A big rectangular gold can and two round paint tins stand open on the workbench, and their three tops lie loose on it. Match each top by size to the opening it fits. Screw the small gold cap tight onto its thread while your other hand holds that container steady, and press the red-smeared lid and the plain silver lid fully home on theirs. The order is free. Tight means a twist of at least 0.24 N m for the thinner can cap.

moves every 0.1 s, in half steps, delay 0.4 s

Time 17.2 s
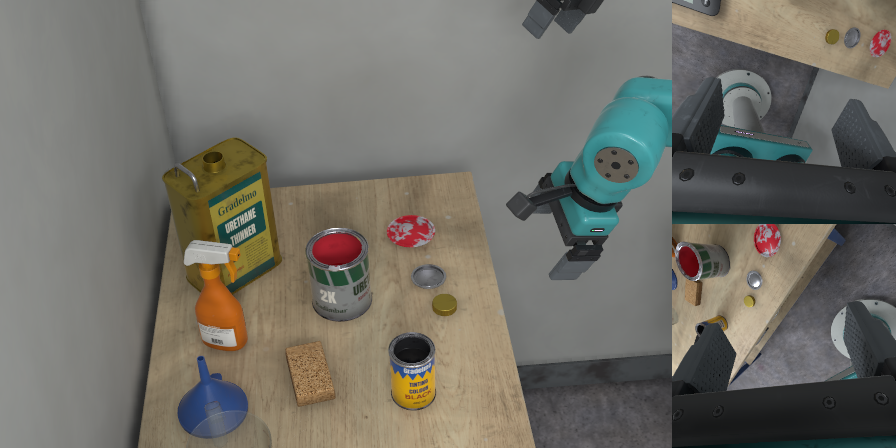C540 R574717623451587503565534568094 L554720493467592521483472595094

hold
R488516497506500498500
R470540497516500497500
R452560496526498497500
R444572496532498499500
R436580493534496501500
R436578491532492501500
R434580491530488503500
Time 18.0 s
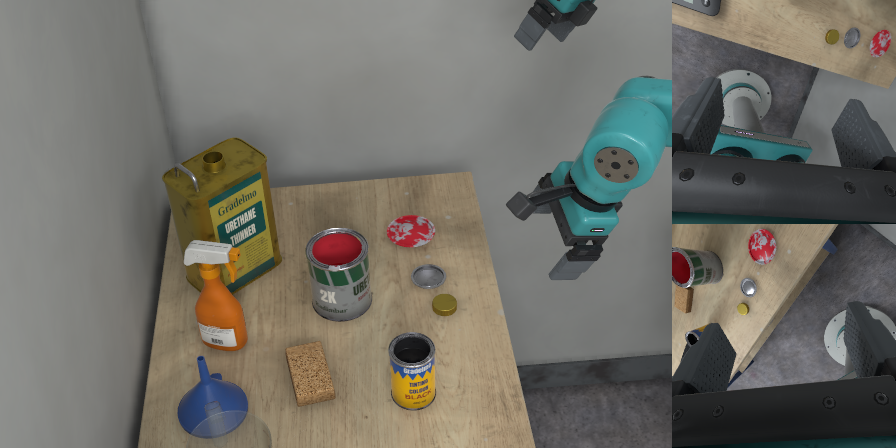C540 R569722623453587510565528571094 L554720493467592521483472595094

R436580491528486505500
R436578489524484507500
R434578487518482509500
R434580487514482509500
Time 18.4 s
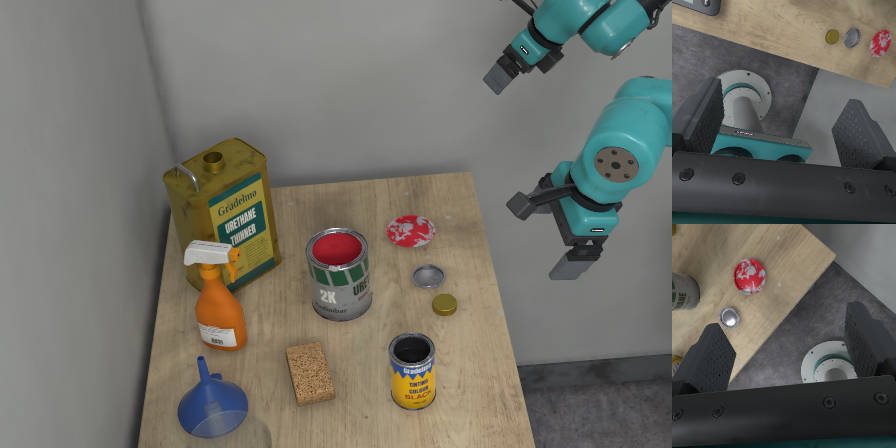C540 R556740621452583528561509579094 L554720493467592521483472595094

R434580487510480506500
R432582487506478506500
R432582487504478506500
R433582485502478506500
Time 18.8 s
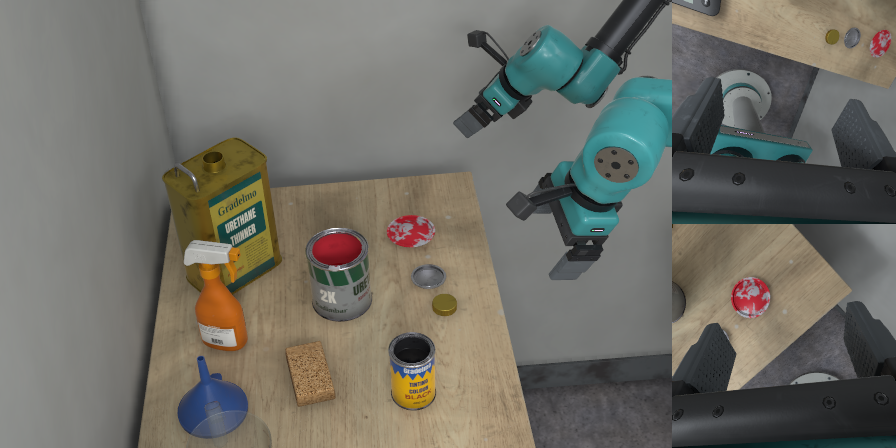C540 R542757619444575535551498586094 L554720493467592521483472595094

R435578485498480506500
R434580487496480504500
R436578487496480504500
R448564488498484504500
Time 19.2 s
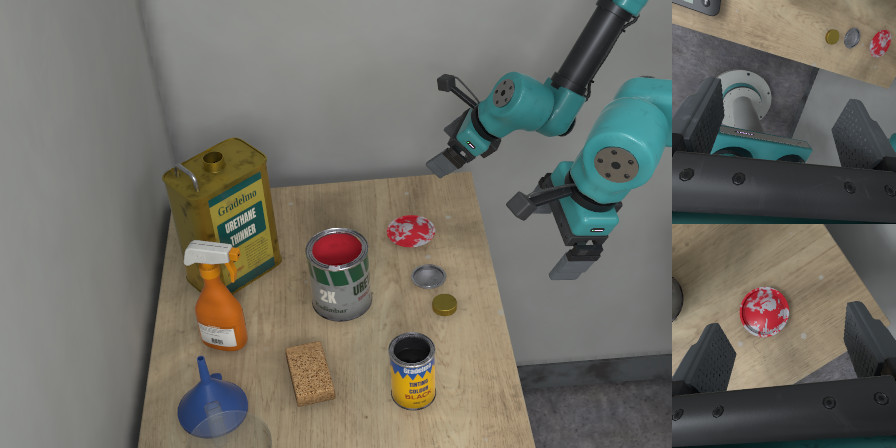C540 R527775616436571529537496593094 L554720493467592521483472595094

R460548492498490504500
R476524497498494502500
hold
R498500500
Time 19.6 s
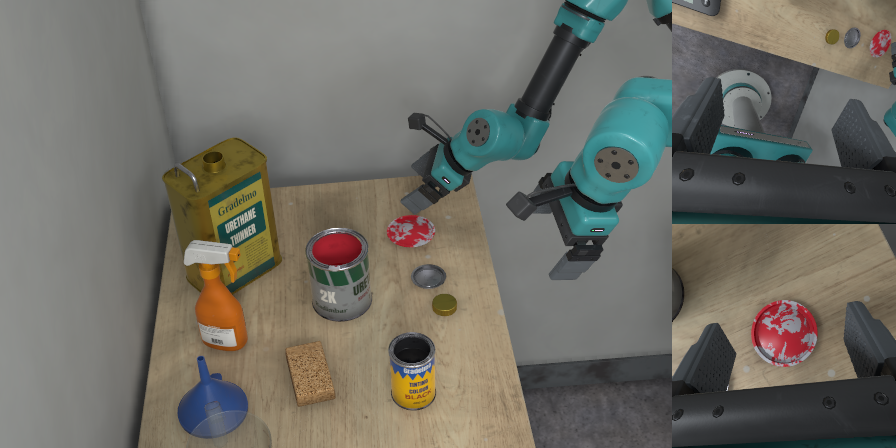C540 R514793613431570517523499597094 L554720493467592521483472595094

hold
hold
R502516498
R504540498
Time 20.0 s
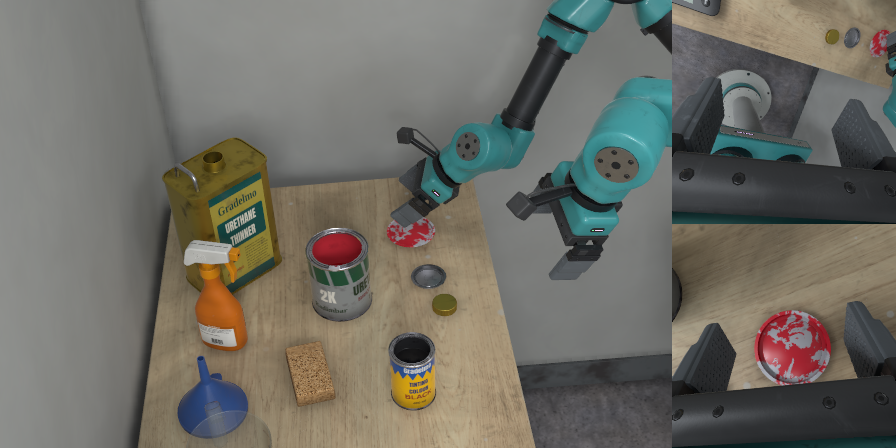C540 R510798612430570514519500598094 L554720493467592521483472595094

R502554498
R502552498
R502540498
R500526500
R500514500
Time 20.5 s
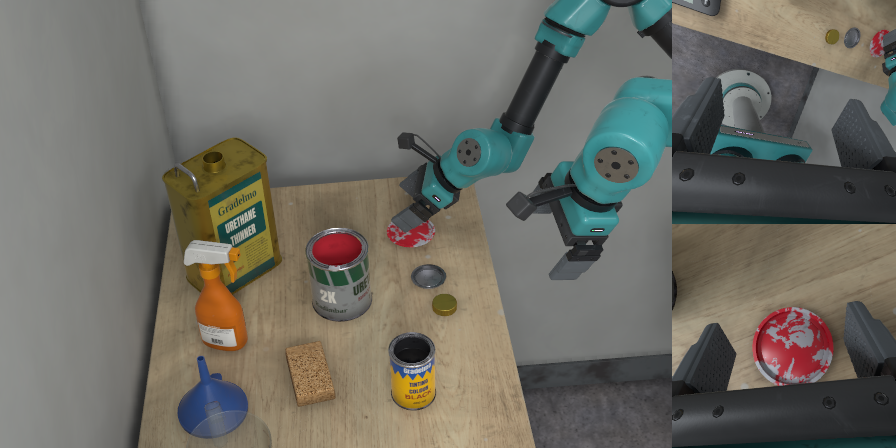C540 R510802611430570514519500598094 L554720493467592521483472595094

R500506500
hold
R500500500500500500460
R500500500500500500460
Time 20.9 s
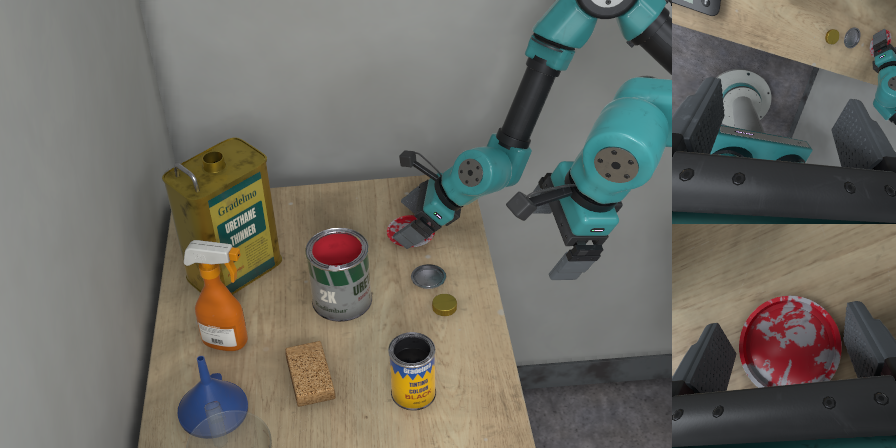C540 R510811611430570514519500598094 L554720493467592521483472595094

R500500500500500500460
R500500500500500500490
R500500500500500500490
R500500500500500500490
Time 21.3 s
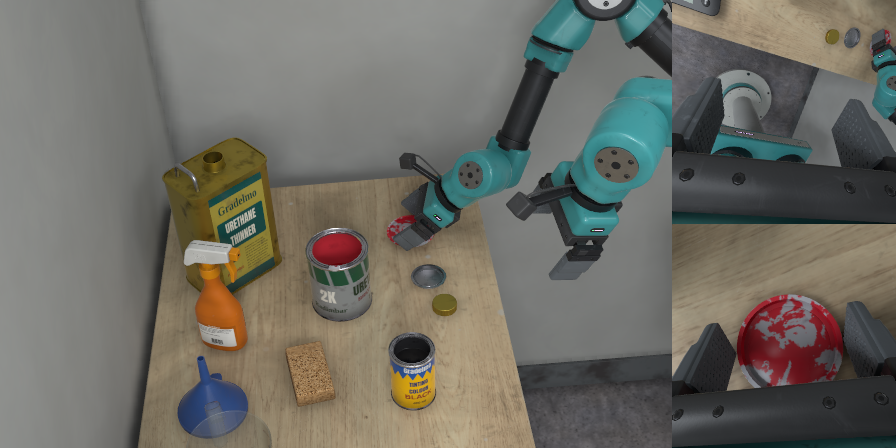C540 R510812611430570514520500598094 L554720493467592521483472595094

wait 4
R498468496
R494434490502500502500
R483416473504498504500
R472414457504496504500
R468410447504494504500
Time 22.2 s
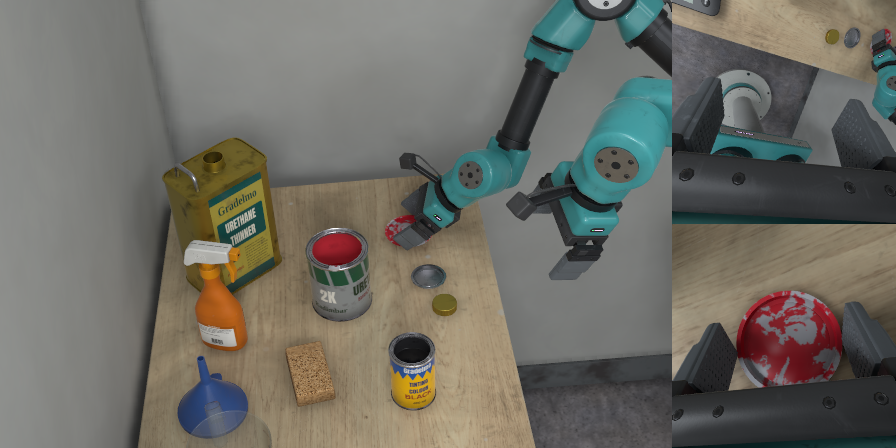C540 R510811611430570514520500598091 L554720493467592521483472595094

R466412445504494502500
R464422440502494502500
R459428432500492502500
R453446422498492500500
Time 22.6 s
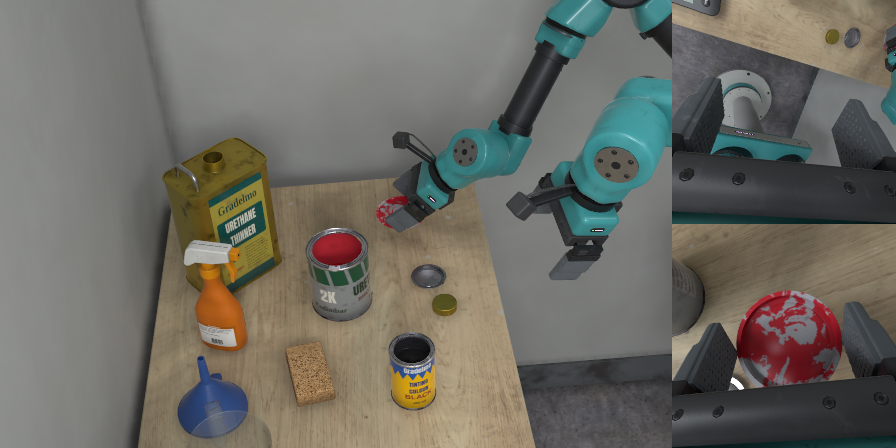C540 R506792604428568514517498598091 L554720493467592521483472595094

R450466414498492498500
R448488412498490496500
R450504414496490496500
R461514432496494498500
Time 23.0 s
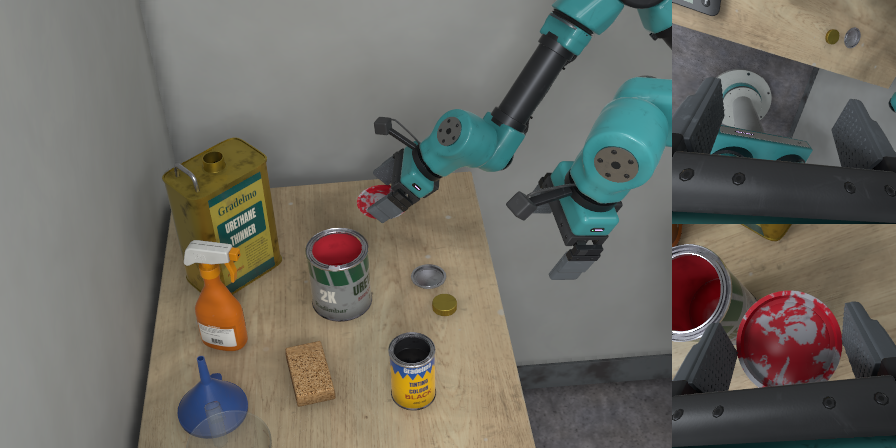C540 R497776590426567510512498599091 L554720493467592521483472595094

R472512455498496498500
R487506477
hold
hold
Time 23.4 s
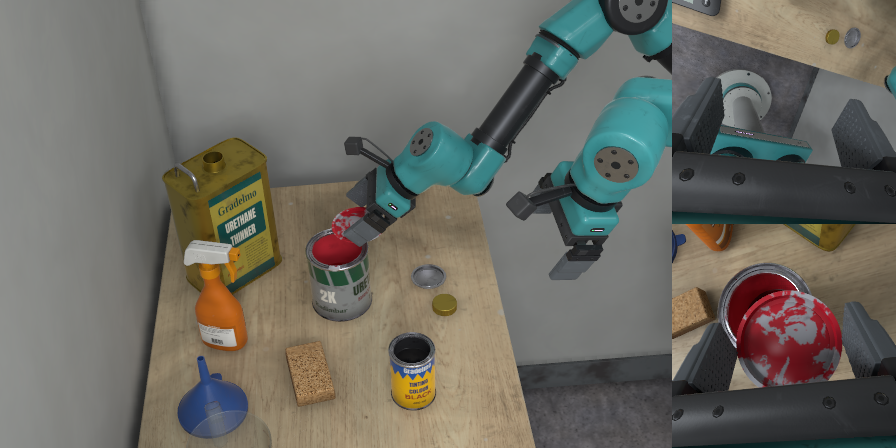C540 R486774571428569504505500600091 L554720493467592521483472595094

hold
R484504503
R468510505
R470516503
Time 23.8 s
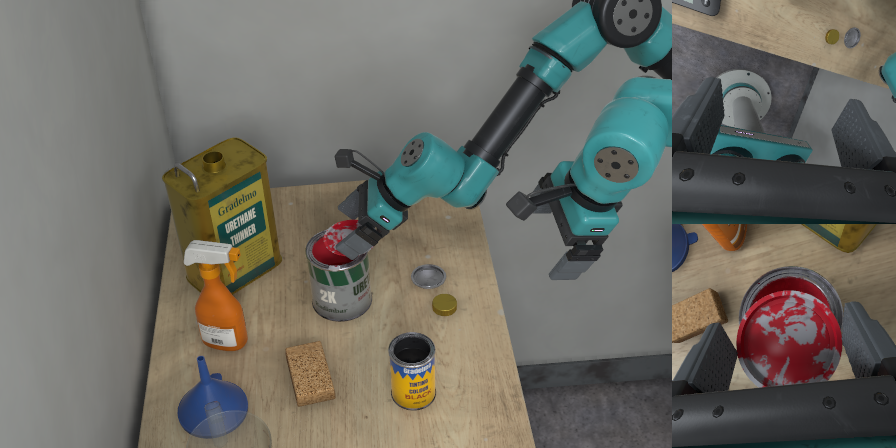C540 R484775567428570503504500600091 L554720493467592521483472595094

R480516503
R490516502
R496512500
hold
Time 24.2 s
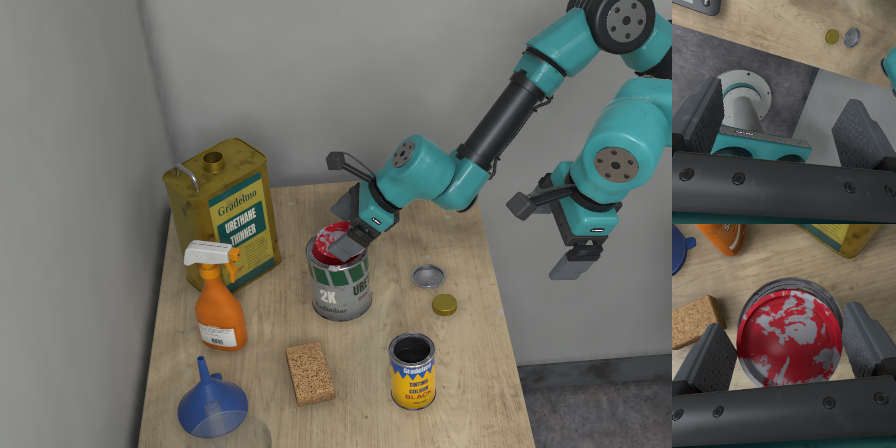C540 R479777568429570503504500600091 L554720493467592521483472595094

R502502500500500500510
hold
R500500500
hold
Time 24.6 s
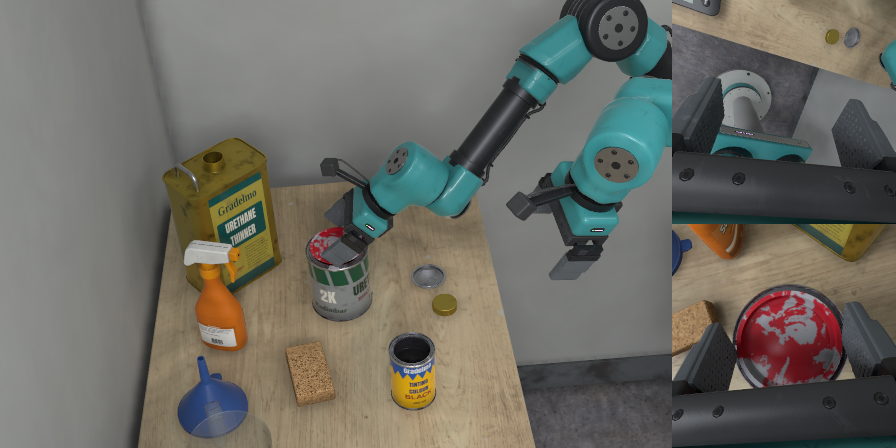C540 R477780568428570503504500600091 L554720493467592521483472595094

hold
R500492500
R500486500
R496486500
R494492500
R496498502
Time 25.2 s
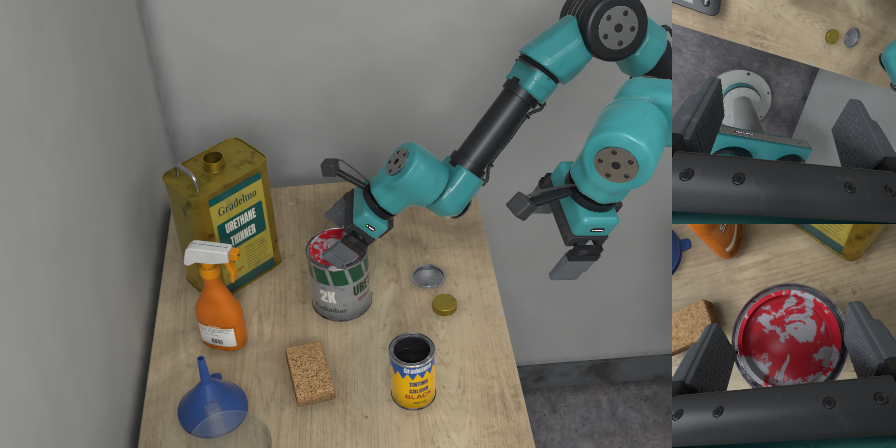C540 R478780568428570503504500600094 L554720493467592521483472595094

hold
hold
R500500498500500500460
R500500500500500500460
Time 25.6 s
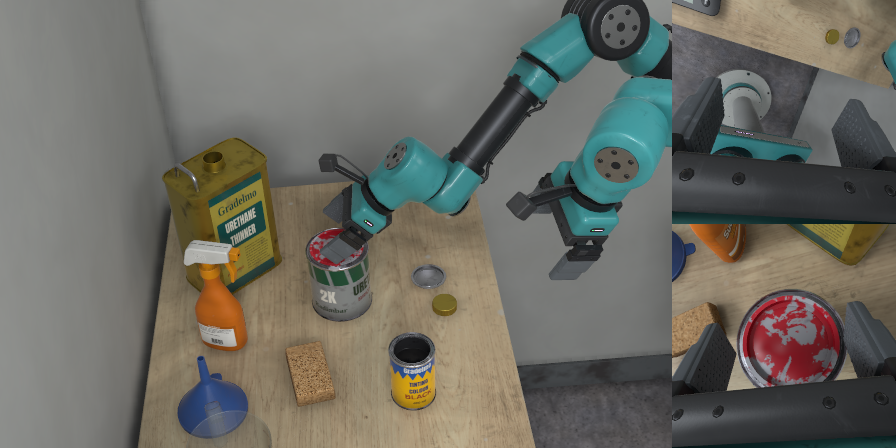C540 R477778568428570503504500600094 L554720493467592521483472595094

R500500500500500500463
hold
hold
hold
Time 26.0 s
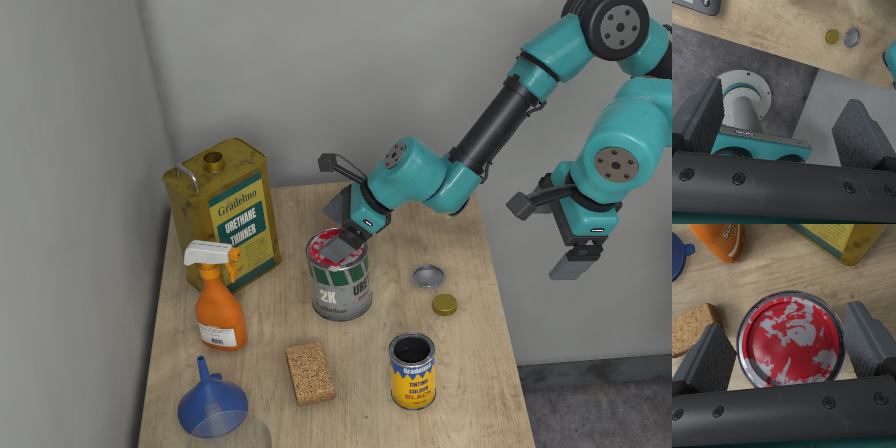C540 R477778568428570503504500600089 L554720493467592521483472595094

hold
hold
hold
R500508500
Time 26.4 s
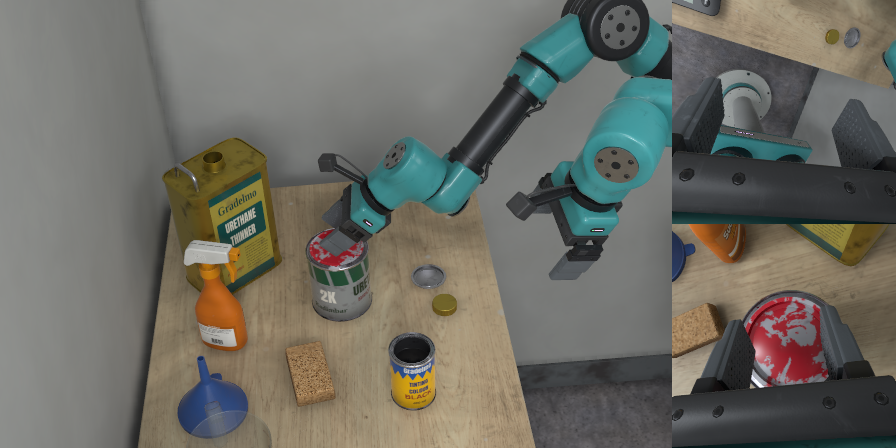C540 R477778568428570503504500600053 L554720493467592521483472595094

R500514500
R500520500
R500522500
R498524500
R498530500
R500536500
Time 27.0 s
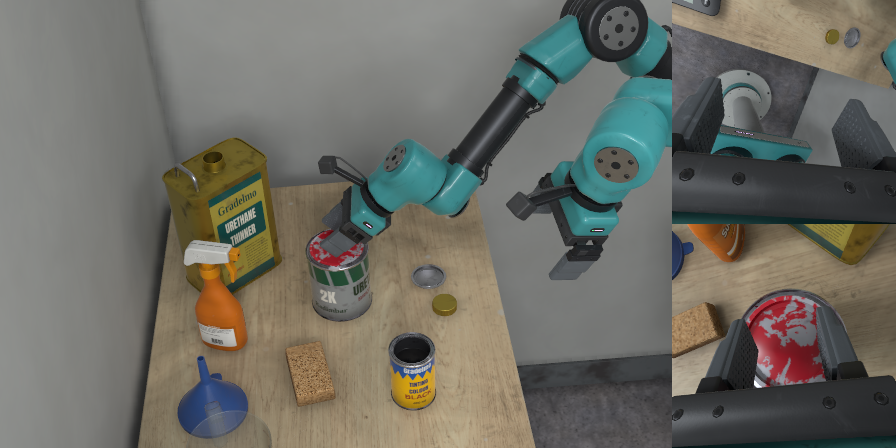C540 R477779568428570503504500600052 L554720493467592521483472595094

R500540500
hold
hold
hold
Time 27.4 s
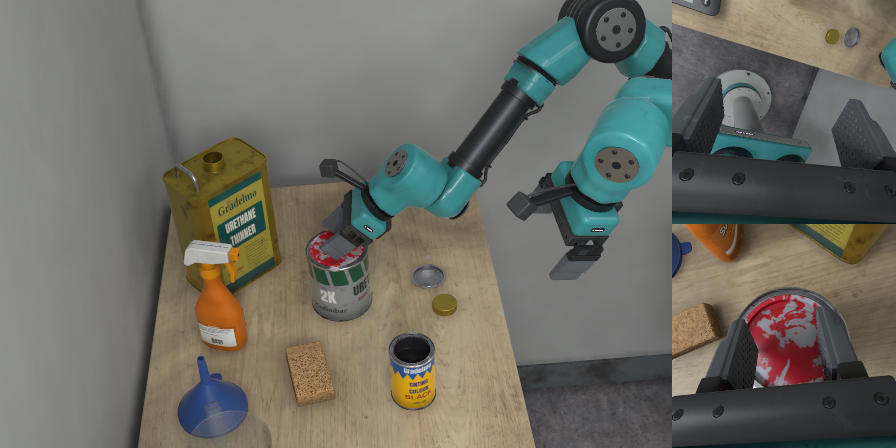C540 R477781568427569503504500600052 L554720493467592521483472595094

R498516500
R500492500
R508464502
R526444505502500502511
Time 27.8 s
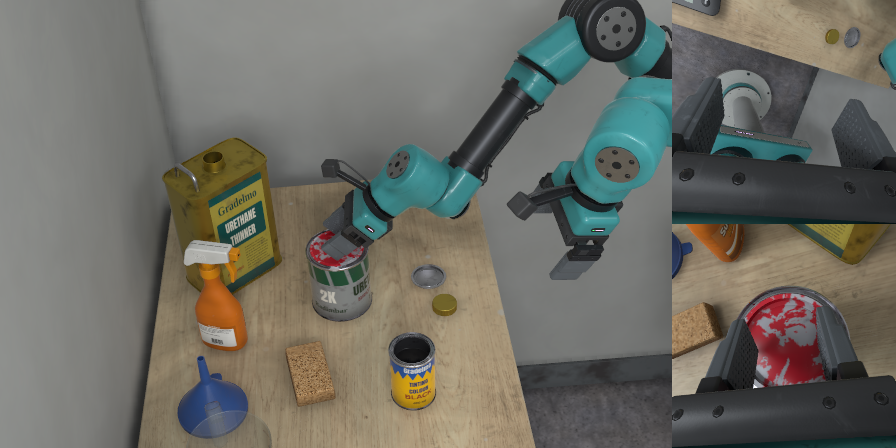C540 R477781568427568503504500600052 L554720493467592521483472595094

R560466511504498502500
R587500518508498500518
R595530522506498500500
R589552522504498500509
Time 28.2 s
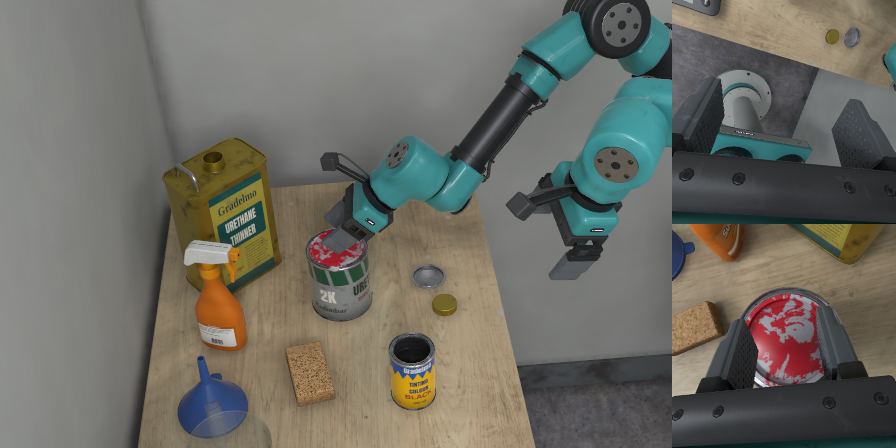C540 R478776568428569503504500600052 L554720493467592521483472595094

R581566523502498500500
R573574521498496498500
R567580521494496498500
R563582519494498496500
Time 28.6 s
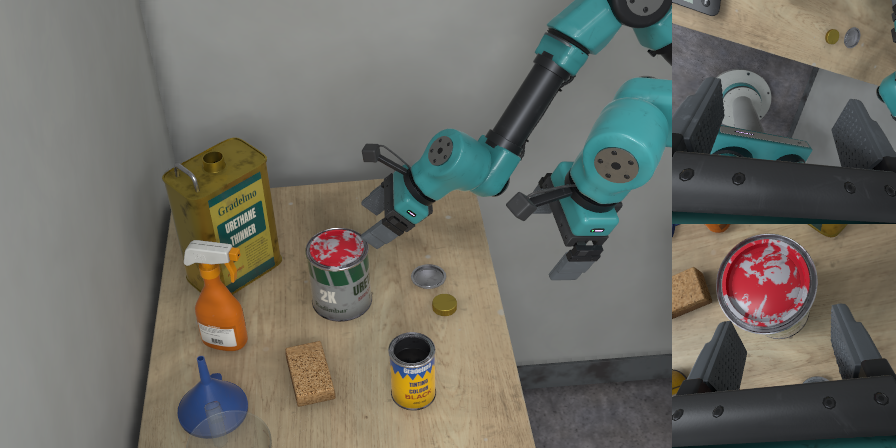C540 R497777572427568505502496600078 L554720493467592521483472595094

R549566514494498496500
R532544509494498496500
R518524507
R506508502
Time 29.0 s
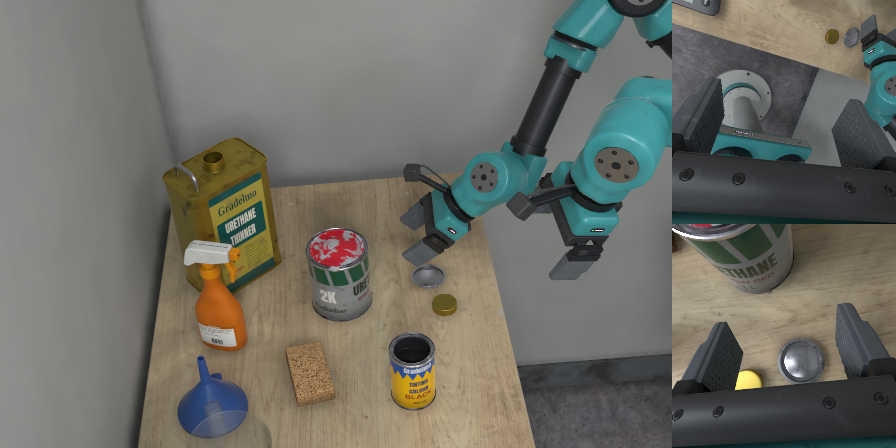C540 R513793577428569502500497600081 L554720493467592521483472595094

hold
hold
R492520500
R484540499
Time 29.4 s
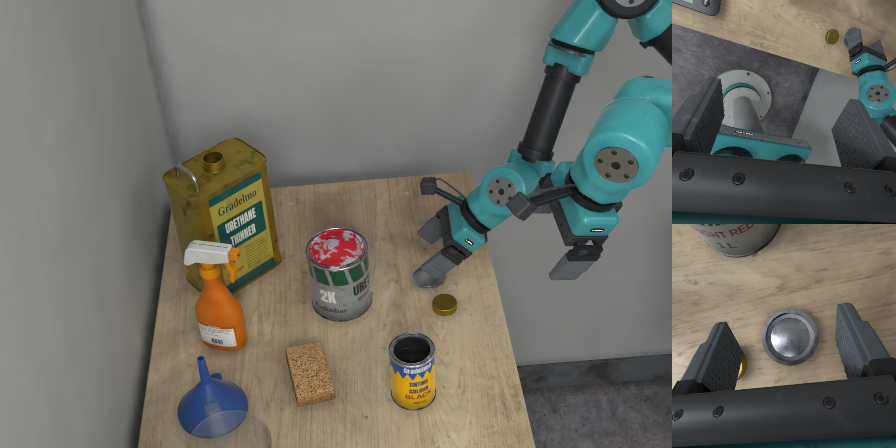C540 R519801579429571500500500600081 L554720493467592521483472595094

R486542499
R494532500
R498526500
R500518500
hold
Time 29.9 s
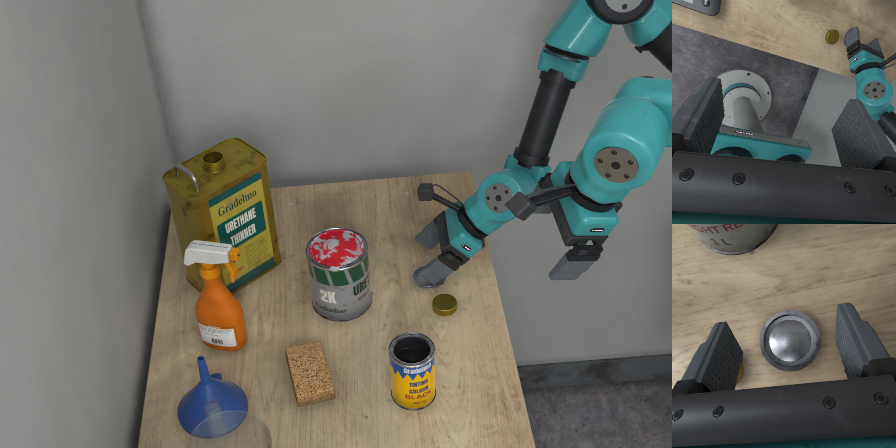C540 R517806578429571499499500600081 L554720493467592521483472595094

hold
R500500500
R500500500500500500460
R500500500500500500460
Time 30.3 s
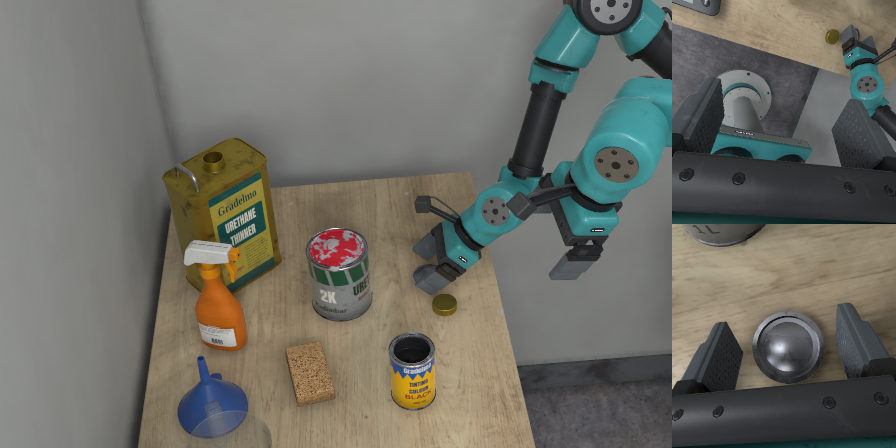C540 R516812578429571500500500600081 L554720493467592521483472595094

R500500500500500500460
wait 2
R500500500500500500460
R500500500500500500460
R500500500500500500490
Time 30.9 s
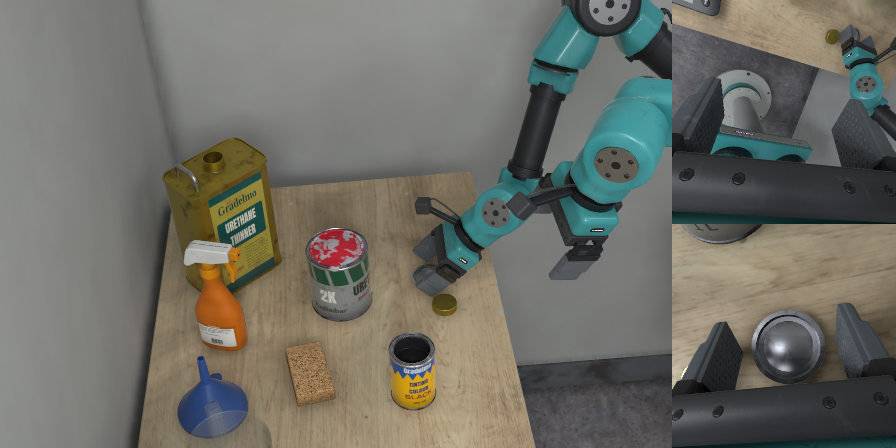C540 R517812578429571500499500600081 L554720493467592521483472595094

R500500500500500500490
R500500500500500500490
hold
hold
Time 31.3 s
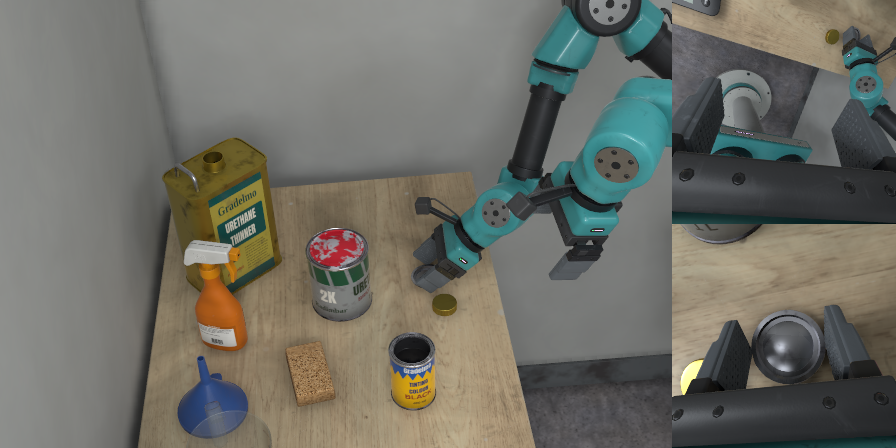C540 R517812578429571500499500600063 L554720493467592521483472595094

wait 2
R500472496
R499444484500498500500
R498440456502494502500
R495448428504490502500
R494452414504490500500
R494454412502490500500
R494456410500488500500
